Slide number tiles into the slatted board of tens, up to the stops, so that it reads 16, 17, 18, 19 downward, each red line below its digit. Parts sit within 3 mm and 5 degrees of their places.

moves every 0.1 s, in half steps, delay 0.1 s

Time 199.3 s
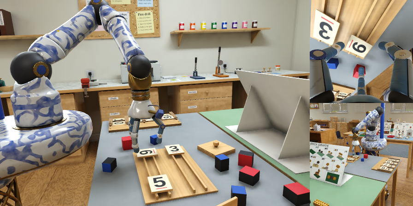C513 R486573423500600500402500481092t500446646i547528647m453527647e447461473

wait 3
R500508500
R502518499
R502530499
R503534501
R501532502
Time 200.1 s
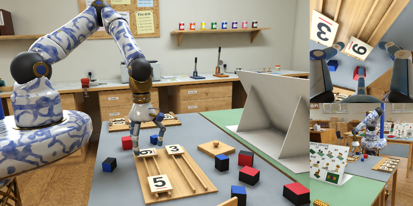C513 R486576423500600500402500481092t500446646i547528647m453527647e450463474

R500526500502500499500
R497518499
R500510500t500503500i499499499m503499500
Rt500505500i497497499m504498500
Rt500505500i496497500m504498500
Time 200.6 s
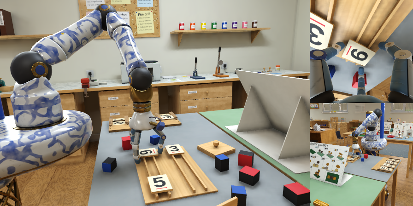C513 R486583423500600500402500481091t500447646i546527647m453527647e453466473

R500500500t500505500i496497500m504497500
Rt500505500i495498500m504497500
Rt500505500i496498500m504497500
Rt500505500i496498500m504498500
Rt500505500i496497500m504498500
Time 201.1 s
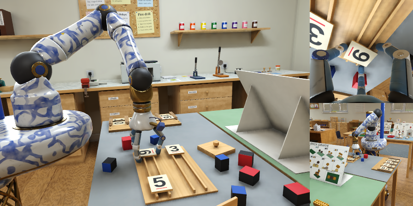C513 R487583423500600500402500481076t500455647i541524646m459523647e453466473

Rt500505500i496497500m504498500
Rt500505500i496497500m504498500
Rt500505500i496498500m504498500
Rt500505500i496498500m504498500
Rt500505500i496498500m504497500
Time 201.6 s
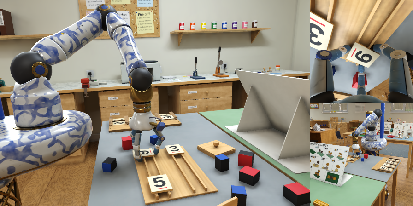C513 R487583423500600500402500481064t500462647i536520647m464521647e453466473

Rt500502500i499500500m501500500
Rt500503499i496498499m505498499
Rt500506498i491495498m509495498
Rt500509497i488493496m512493496
R500492500i488494497
R500484500500498500500m511495497
R500470508500490500500t500507498
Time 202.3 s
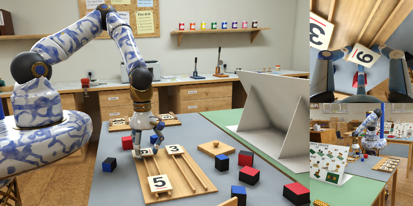C513 R487582423500600500402500481054t500468645i533517646m467517646e453466473

R503460516500480500500t500503499i488497497m512497497
R507452529500464500500t500502500m513497497
R512448540500450500500i487497497e449468512
R514450552500440500500i487498497m513498497
R513456563500432500500
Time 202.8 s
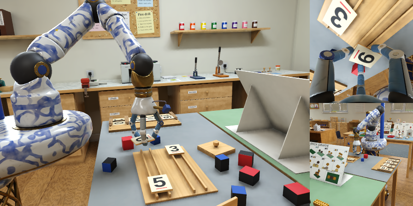C513 R488571430500600500412500453052t500470645i532516646m467517646e444458474

R513468569500430500500m514498497
R510478572500428500500m512498497
R505488578500428500500
R500496580500430500500m509498498
R491500580501430502500
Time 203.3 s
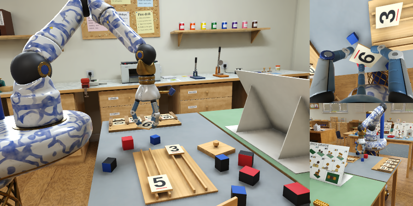C513 R491564449500600500458500409049t500471645i530517646m471517645e433452475

R487500579503430501500e473494506
R483500579502428499500
R474500577502428499500
R466498573503428501500i490498498m510497498
R461498569501430502500
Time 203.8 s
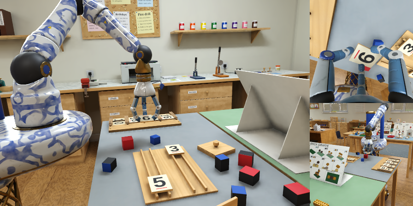C513 R487565467500600500515500401049t500471645i529517646m471517646e425450476

R456500566500430500500
R448500562502430499500
R444498555503430501500
R439500553501430502500
R436502549500428500500i490499497
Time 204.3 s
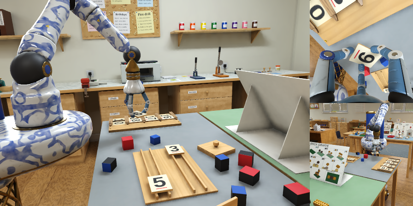C513 R473565485500600500575500434049t500471645i529517646m471517646e417446474

R435506546500428500500e470488492
R434516537501428502500t500501499e478494496
R439526532501432502500t500501500e488500502
R446532527501438502500m511498497
R454532521501446502500i489498497
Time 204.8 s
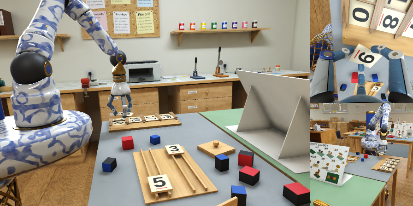C513 R459568495500600499599500486050t500471645i530517646m470517646e411444472

R469526514503460501500
R480518508503474501500m511499497
Ri489499498m512499497
R496502501500496500500t500500499
R499500498500500500500i488499497
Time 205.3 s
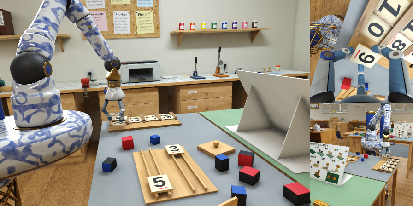C513 R451574499500600500598500519052t500471645i531518646m468518646e412445474

Rt500499500
Rt500503499i489495497m511495497
hold
hold
R498506501
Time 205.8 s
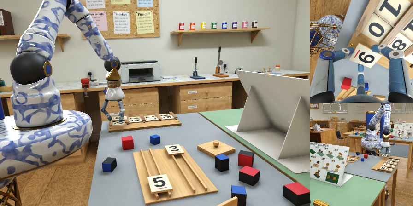C513 R451574499500600500598500519052t500471645i533517646m467517646e412445474

R496514501
R496524501
R494530502
R494528502
R498522501
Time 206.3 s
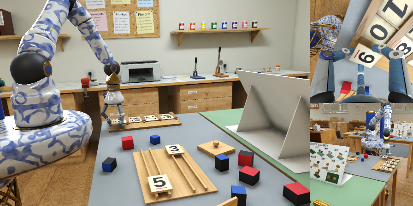C513 R450579499500600500598500519052t500471645i533517646m467517646e413447477

R500514500
R500510500t500502500i491498498m509498498
Rt500501500i497499500m503499500
Rt500499500i501500500m499500500
Rt500499500i501501500m499501500
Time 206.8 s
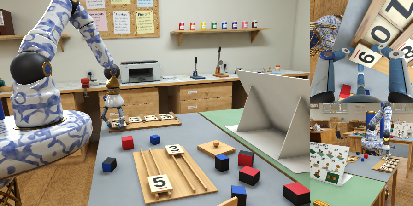C513 R450582499500600500598500519053t500471645i533517646m467517646e415450479

Rt500498500i501501500m499501500
Rt500497500i502501500m498501500
Rt500492500i505503500m495503500
Rt500490501i504504500m496504500
Rt500492501i502503500m498503500
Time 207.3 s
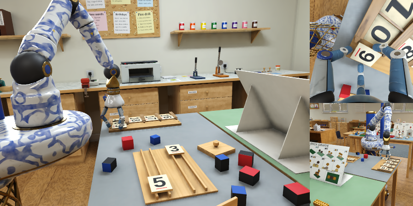C513 R450582499500600500598500519060t500467645i536519646m464518646e415450478

Rt500495501i499501500m500502500
Rt500495501i501501500m499502500
R497496499506502505500t500495500i502502500m498502500
R497492497512502511500t500496500
R497488497521500519500
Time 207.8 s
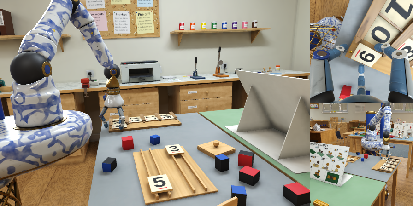C513 R449582499498600502598502518074t500455646i539522646m461522646e416449478

R496484499526500521500
R495486506522500518500
R493488513517500514500
R493494523
R493498531503500503500
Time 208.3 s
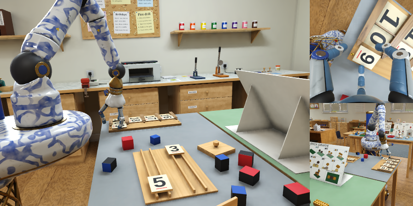C513 R447579501484597519597512519076t500454646i540523646m460523646e431445467

R492500540
R491500545
R491500545
R492500540
R494500533
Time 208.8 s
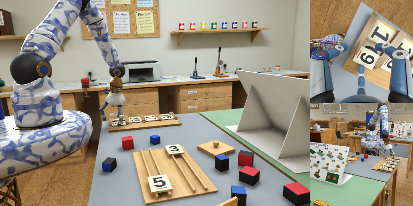C513 R446579511483597519597513519076t500454646i540523646m460523646e428447472

R496500526
R495498518
R498498513
R498500507
hold
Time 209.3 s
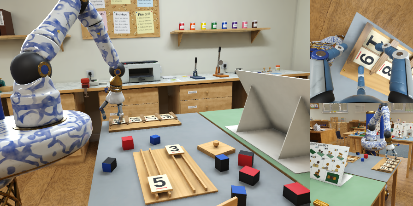C513 R444579517484597519597513519078t500454646i540523646m457523646e426449474

Rm504500500
hold
Rm505500500
Rm506500500
R501500502m507500500
R500494500
R501486497500500500500t500499500i501501500
R502474487497500497500m507500500
R505466475494500494500t500497500i503502500m501501500
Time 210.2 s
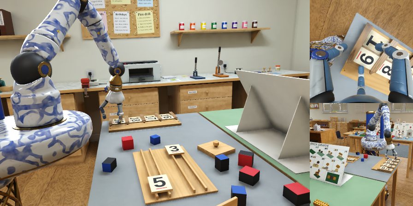C513 R444578517484597519597513519077t500454646i540523646m459524647e425448474

R508456458491498490500t500497500i503502500m495501500
R512452444486498490500t500498500i502501500m495501500
R514448431484500488500t500495500i505502500m492503500
R514450424483500486500t500498500i502501500m497501500
R513456429483500486500t500493500i506503500m493504500e456470461
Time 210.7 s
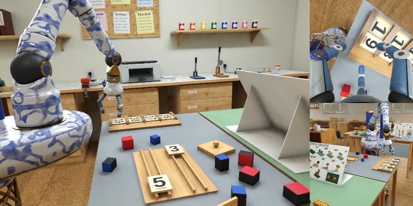C513 R447566505491599511598507519083t500450646i543525646m458525647e416440466

R512462438484500488500t500498500i502501500m498501500e463478468
R507474456489500491500t500494500i505503500m495503500
R506482471492500494500
R504492486t500497500
hold
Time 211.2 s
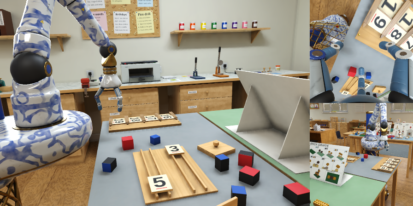C513 R449558491500600501598500518097t500443646i549528647m451528647e409434457

hold
hold
hold
hold
hold
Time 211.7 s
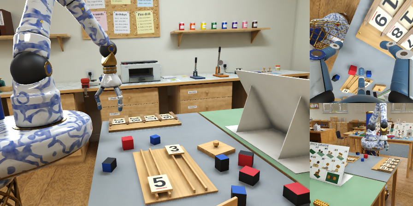C513 R449558490500600500598500518099t500442646i550529646m450529647e409434457

hold
hold
hold
hold
hold
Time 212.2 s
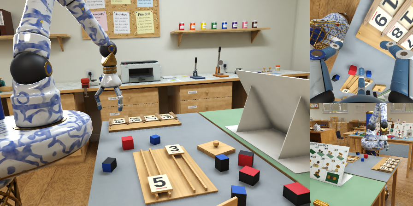C513 R449558490500600500598500518099t500442646i550529646m450529647e409434457

done
